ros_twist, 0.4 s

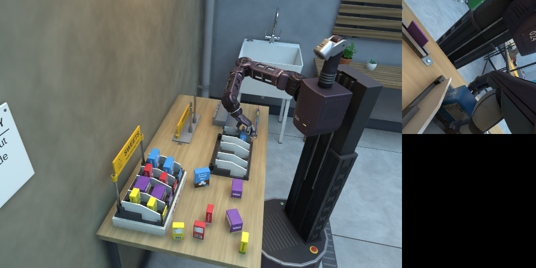R 321 -160 82, 11 22 -97, -87 49 1, 48, tips 13 9 104, 20 69 105, 5 70 105, -8 34 54, -18 33 48. Base. Camera 937 942 965, -26 -77 -58, -95 30 4

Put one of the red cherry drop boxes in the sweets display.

twist: {linear: {x: 0.001, y: -0.002, z: 0.039}, angular: {x: 0.00, y: 0.00, z: 0.00}}
gripper: {position: 0.048}
thumb: {thumb_x: 0.000, thumb_y: 0.000, thumb_z: 0.000}
index: {index_x: 0.000, index_y: 0.000, index_z: 0.000}
middle: {middle_x: 0.000, middle_y: 0.000, middle_z: 0.000}
ring: {ring_x: 0.000, ring_y: -0.001, ring_z: 0.003}
little: {little_x: 0.000, little_y: 0.000, little_z: 0.000}
cmd_vel: {linear: {x: 0.000, y: 0.000}, angular: {z: 0.000}}
